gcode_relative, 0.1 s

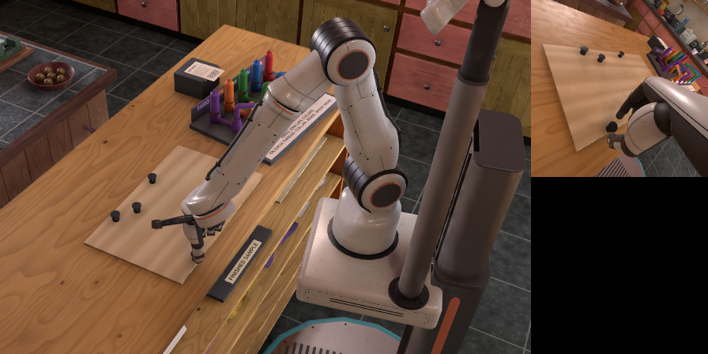R 452 90 49, -2 3 -100, 43 -90 -4, 20, tips 21 38 177, 22 96 178, 9 62 105, -14 57 94, -30 55 84. Base. Camera 84 1125 1234, 15 -74 -65, -97 -23 5

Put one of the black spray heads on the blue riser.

G91 G1 X-0.3 Y-0.2 Z-6.7 A0.0 B0.0 C0.0 S19.8
